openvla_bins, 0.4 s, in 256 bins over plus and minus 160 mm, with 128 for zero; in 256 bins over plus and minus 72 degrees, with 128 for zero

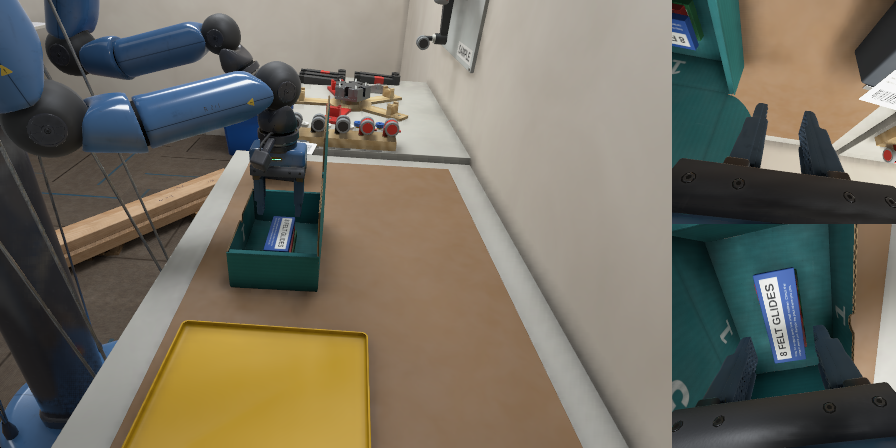R -106 -32 795, -6 84 53, -100 -6 -1, 59. L -120 -201 926, 47 76 46, 3 -53 85, 34. Base. Camera 512, 5 -85 -53

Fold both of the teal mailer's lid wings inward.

128 125 126 128 128 128 160 128 128 128 128 128 128 93 128 128 128
